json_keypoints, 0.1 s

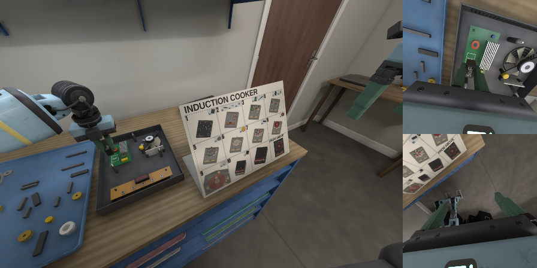R 402 -420 1155, 0 0 -100, 0 -100 0, 110. L 593 290 935, -1 0 -100, 35 -94 0, 19. Base. Camera 204 -11 1302, 75 -10 -65, -13 -99 0
{"right": {"points": [402.1, -420.2, 1274.6, 402.1, -355.2, 1154.5, 402.0, -485.2, 1154.6]}, "left": {"points": [593.3, 290.3, 1055.2, 599.4, 271.8, 935.2, 586.0, 308.4, 935.2]}, "base": [0.0, 0.0, 0.000]}

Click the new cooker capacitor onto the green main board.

{"right": {"points": [402.0, -420.0, 1274.8, 402.1, -355.1, 1154.8, 402.0, -485.1, 1154.8]}, "left": {"points": [593.8, 289.8, 1034.5, 596.4, 280.5, 914.5, 589.5, 299.4, 914.6]}}
